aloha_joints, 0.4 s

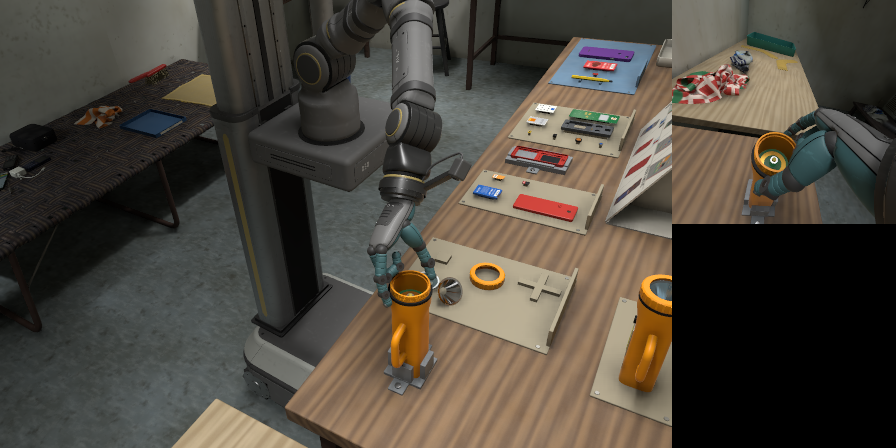R joints 2 44 -48 91 2 20 86, 486 -401 945, 47 -15 -87, -31 -95 0, 45, tips 13 0 104, 13 78 105, 5 37 57. Torso joints 535. Camera 766 -883 1460, -51 63 -59, 81 58 -8
[0.037, 0.777, -0.833, 1.580, 0.040, 0.343, 1.505, 0.55, 0.013, 0.000, 0.104, 0.013, 0.078, 0.105, 0.005, 0.037, 0.057, 0.535]

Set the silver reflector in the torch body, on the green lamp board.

[0.035, 0.758, -0.838, 1.573, 0.035, 0.363, 1.497, 0.56, 0.013, 0.000, 0.104, 0.013, 0.079, 0.105, 0.005, 0.036, 0.062, 0.535]
